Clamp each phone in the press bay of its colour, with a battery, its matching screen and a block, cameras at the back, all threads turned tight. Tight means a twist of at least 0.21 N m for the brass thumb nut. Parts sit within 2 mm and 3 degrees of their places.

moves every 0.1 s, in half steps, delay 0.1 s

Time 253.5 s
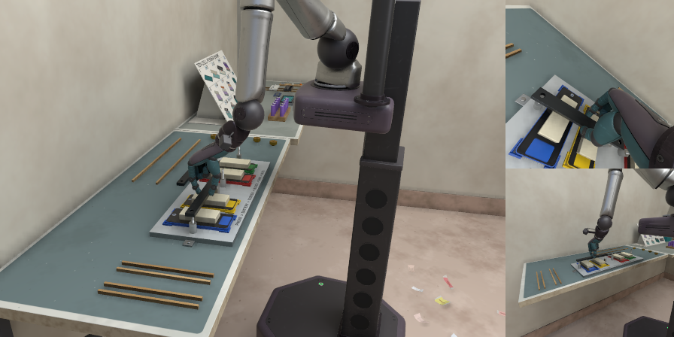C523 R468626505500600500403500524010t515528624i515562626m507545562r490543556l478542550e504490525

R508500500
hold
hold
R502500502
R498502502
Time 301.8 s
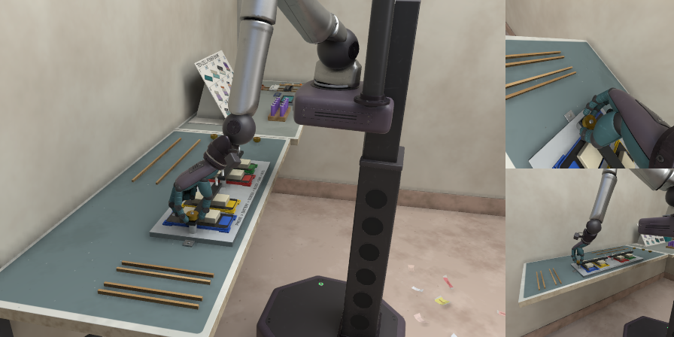C523 R464630479499600500401499483024t515526624i524562625m506568625r490541566l479539559e507496515

Rt500501500i499495500
Rt500504499i499498499m500498500
Rt501514496i499493497m500493498r500500498l500501498
Rt502522493i498489496m500489497r500500497l501500497
R501498504500502500500t502523492i498488495m500489496l501501497
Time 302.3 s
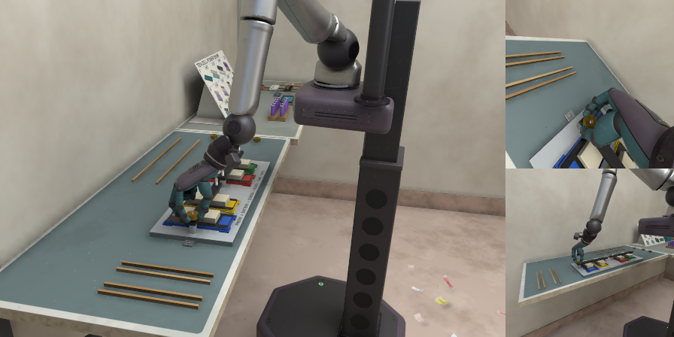C523 R464630478500600500401499483019t516530624i524559625m506567625r490541564l479539557e507496515

R501498504500512500500i498488496r500500497l501501497
R501498504500524500500t499522492i498488495m499488495r500500497
R501498504500534500500t499525491i497487495m499486495l500500498
R501498504500540500500t500528489i497486494m499484494r500501497l500500498e514510479
R501498506500542500500t500528488m500483493l500501498
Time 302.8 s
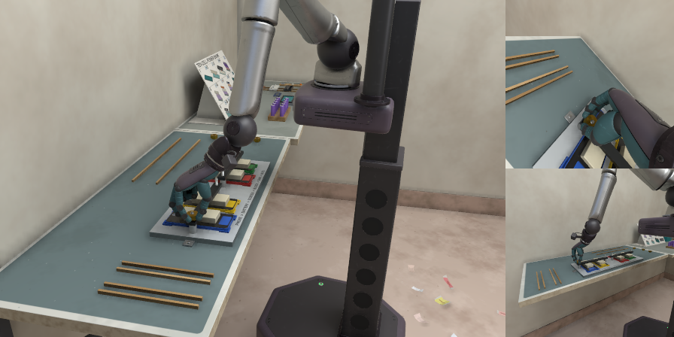C523 R464630478500600499400500497012t517534623i524555624m506567625r490541560l479540554e508497513

R500498508502542500500t500528487i497486494m499480492r500501497l500501498
R502498508502542500500i497488495
R502498510502544500500
R503500514502544500500t502529487i498492497m500477490r500501499l500501499
R503500516502544500500i499498500m500476489r500501499
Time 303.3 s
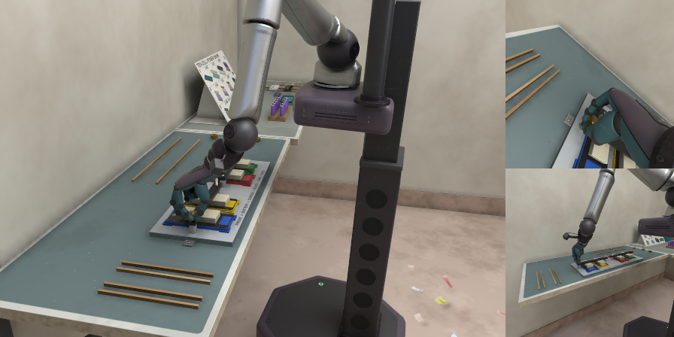C523 R463630477499600499403499524008t514535623i522547621m507569626r490542557l478541551e509499511

R503500516502538498500
R503500516502530498500
R503500516502522498500
R503500516502520500500t505529487i500499500m495474488r500501499
R503500516502518500500
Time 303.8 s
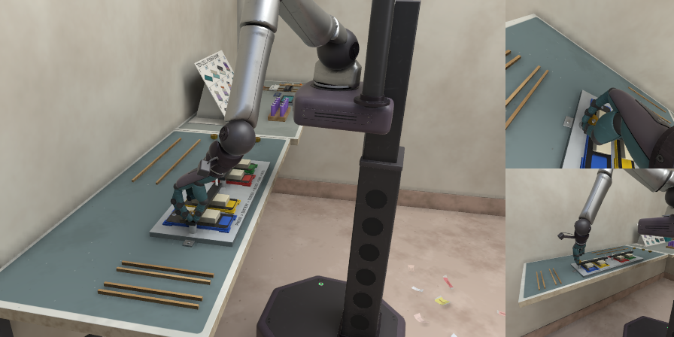C523 R463630477500600499409500542004t517539622i522548623m508569626r490543556l478542551e507501510

R507502517502518500500i498492495m497479491
R504498501500498500500t501524488i497489495m501478492
hold
hold
R506498501t498523488i498486493m498478490
